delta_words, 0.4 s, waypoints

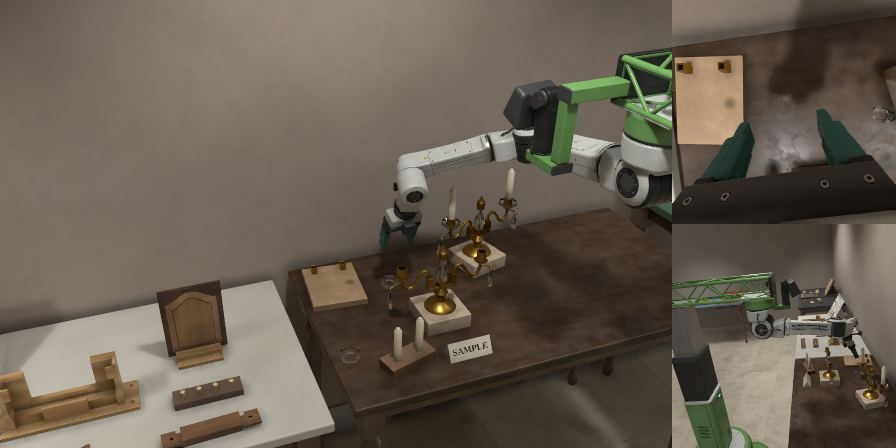R 149 997 1654, -15 92 35, 93 0 38, 74. Base. Camera 1947, -1 49 87, 100 3 0

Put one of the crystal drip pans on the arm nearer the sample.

R left 18 down 93 away 25 tipaway 5 ccw 4 tipleft 2
